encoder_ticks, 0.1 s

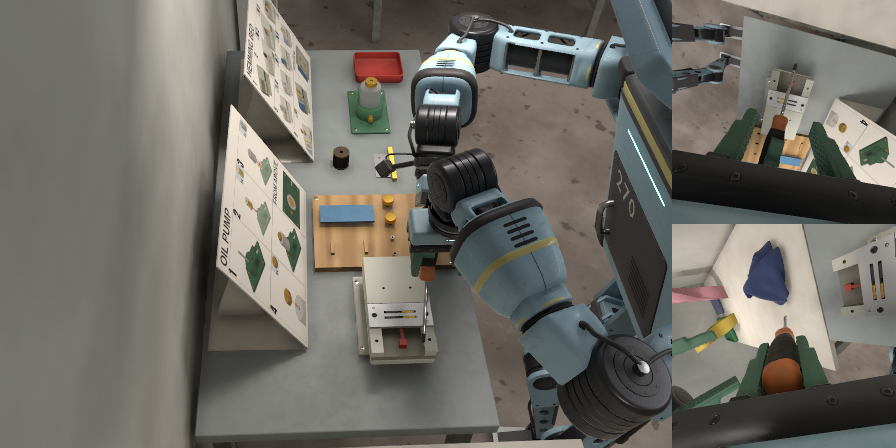R joints 97 31 -81 106 95 -48 -101, 453 43 277, 10 76 -65, -8 -64 -76, 29. L joints 114 32 -83 98 -76 97 158, 453 118 329, 0 -9 -100, 100 0 0, 60. Torso joints 497. Base. Camera 667 791 1193, -5 -66 -75, -100 5 3
3147,2405,1123,3257,3127,1506,897,29,3347,2413,1107,3162,1184,3150,3849,60,497,0,0,2048

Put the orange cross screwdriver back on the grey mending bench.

3108,2394,1171,3218,3201,1461,755,0,3333,2369,1096,3155,1164,3125,3880,60,496,0,0,2048
